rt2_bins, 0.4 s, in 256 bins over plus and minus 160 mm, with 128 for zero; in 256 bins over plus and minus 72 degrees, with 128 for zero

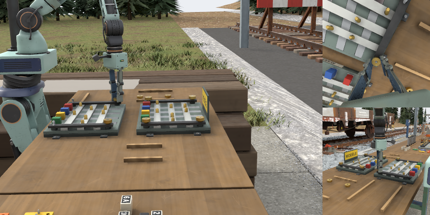R 414 -189 60, 0 -1 -100, -63 78 -1, 28. Base. Camera 574 -1971 439, 1 97 -24, 100 -2 -2

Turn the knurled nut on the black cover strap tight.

0 128 128 128 128 128 128 175 128 128 128
